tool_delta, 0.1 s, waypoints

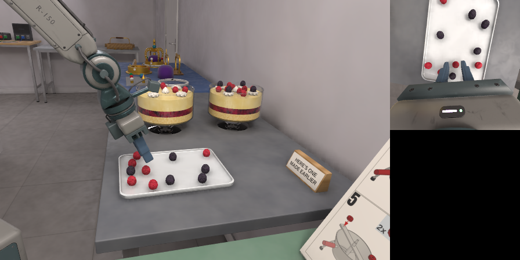R -109 299 592, 35 92 19, 49 0 -87, 29. Base. Camera 360, 2 37 93, 100 -4 0

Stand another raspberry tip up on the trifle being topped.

R489500531 B500500499
